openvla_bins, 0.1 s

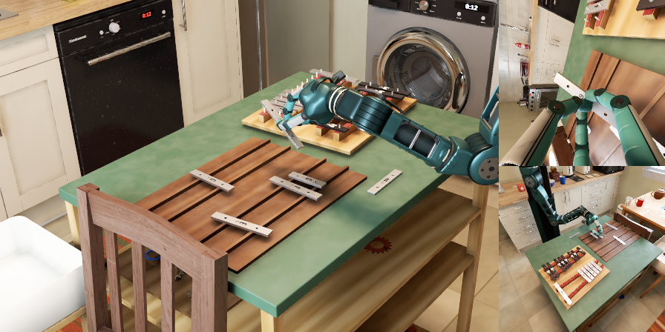R 81 -109 1565, -61 25 75, 31 95 -7, 11, tips 0 10 142, 13 7 153, -14 8 153. Base. Camera 802, -5 -87 -48

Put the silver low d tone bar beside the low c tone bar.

135 115 146 141 122 132 17 128 128 128 128 128 128 128 128 128 128 128 128
